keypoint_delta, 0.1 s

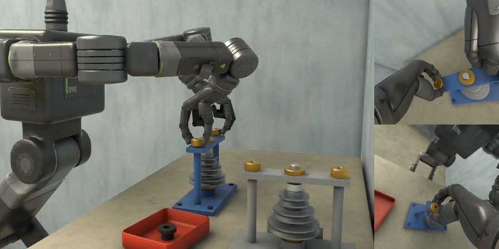R 23 190 987, 0 100 1, -79 -1 61, 26, tips 16 25 125, 23 66 126, 6 67 125, -10 40 66, -22 39 59. L 79 190 1132, 0 100 -1, -99 0 10, 26, tips 14 -25 125, 24 -66 126, 6 -67 125, -10 -40 66, -22 -39 59. Base. Camera 1168, 0 15 99, 100 1 0

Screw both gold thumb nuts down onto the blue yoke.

R500500500488499510513500487t500513495i500494498m499496498r500500498l501500498 L499500499518500498484500504t501493498i499502499m500502499r500500500l500500500
